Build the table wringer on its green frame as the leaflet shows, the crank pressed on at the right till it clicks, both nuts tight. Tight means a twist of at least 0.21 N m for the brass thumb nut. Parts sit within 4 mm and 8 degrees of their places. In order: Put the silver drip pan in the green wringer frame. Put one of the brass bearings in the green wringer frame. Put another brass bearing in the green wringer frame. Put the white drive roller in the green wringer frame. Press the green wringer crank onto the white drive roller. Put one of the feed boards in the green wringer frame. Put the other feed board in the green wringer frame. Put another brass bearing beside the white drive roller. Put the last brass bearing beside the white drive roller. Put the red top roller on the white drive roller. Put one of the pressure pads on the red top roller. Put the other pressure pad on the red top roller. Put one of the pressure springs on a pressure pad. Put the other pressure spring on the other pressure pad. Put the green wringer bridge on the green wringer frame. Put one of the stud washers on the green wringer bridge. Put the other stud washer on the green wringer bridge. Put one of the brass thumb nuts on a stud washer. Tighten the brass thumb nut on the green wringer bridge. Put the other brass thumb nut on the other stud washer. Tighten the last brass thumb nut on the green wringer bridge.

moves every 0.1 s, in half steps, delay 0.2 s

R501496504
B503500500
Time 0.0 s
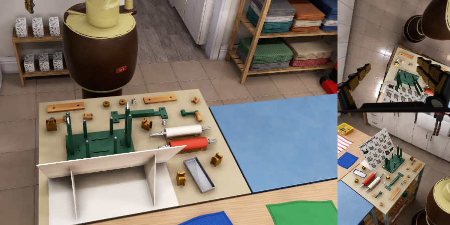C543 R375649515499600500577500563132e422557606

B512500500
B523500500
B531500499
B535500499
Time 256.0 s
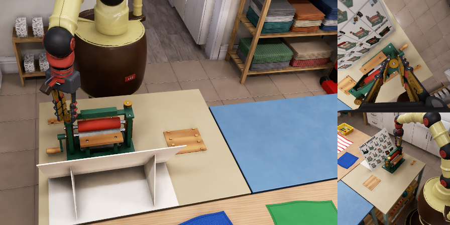C543 R433700453499600500414499552028e443582547

R502496503499626498500
R502496503499626498500
R502496503499626498500
R502496503499626498500
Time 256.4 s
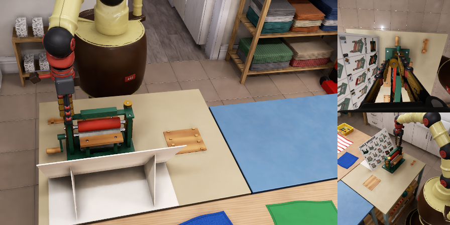C543 R433700453499600500486500599028e443582547

R502496503499626498500
R502496503497626500500
R502496503497626500500
R502496503499626498500
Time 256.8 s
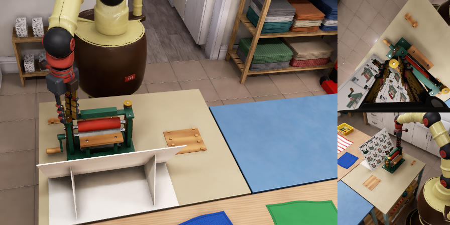C543 R433700453499600500569501573028e443582547

R502496503499626498500
R502496503499626498500
R502496503499626498500
R502496503499626498500
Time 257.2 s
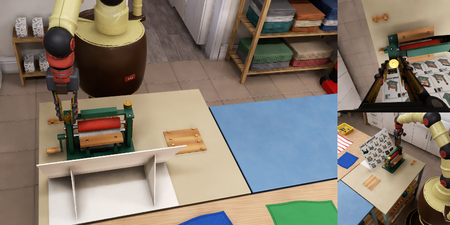C543 R433700453499600499600501492028e443582547

R502496503499626498500
R502496503499626498500
R500496503500490500500
hold
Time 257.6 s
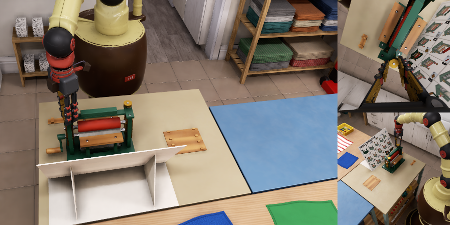C543 R433700453499600500556500417029e443583547

hold
R500496503
hold
R500496503500502500500
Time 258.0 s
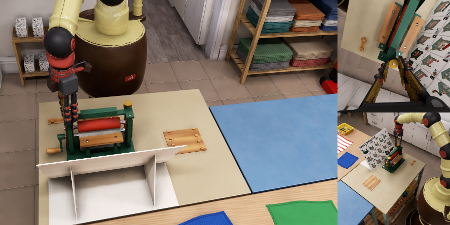C543 R433700453499600500568501427028e443583547

R500496503500532500500
R500496503500568500500
R500496503498562501500
R500496503498530501500
hold
